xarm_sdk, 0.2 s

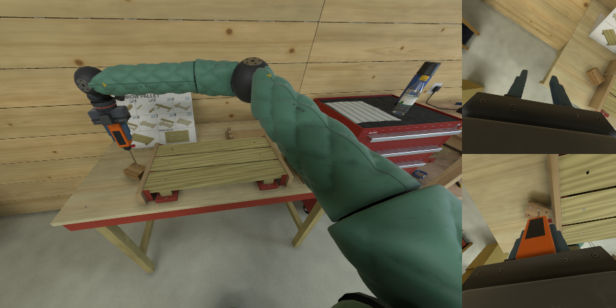R 728 345 207, -2 -1 -100, 4 -100 1, 42. L 499 661 302, 51 18 -84, 34 -94 0, 46. Base. Head -9 39. Camera 144 -4 552, 76 -12 -63, -16 -99 1
right.set_servo_cartesian([727.5, 345.1, 207.0, 179.7, 1.0, 2.1])
right.set_gripper_position(323)
left.set_servo_cartesian([499.4, 661.3, 302.4, 180.0, -32.9, 19.6])
left.set_gripper_position(354)
base.move(0.0, 0.0, 0.0)
head.move(-8.9, 39.0)

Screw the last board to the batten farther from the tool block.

right.set_servo_cartesian([728.0, 344.8, 199.4, 179.8, 0.9, 2.1])
right.set_gripper_position(246)
left.set_servo_cartesian([499.2, 661.0, 302.6, 180.0, -32.9, 19.6])
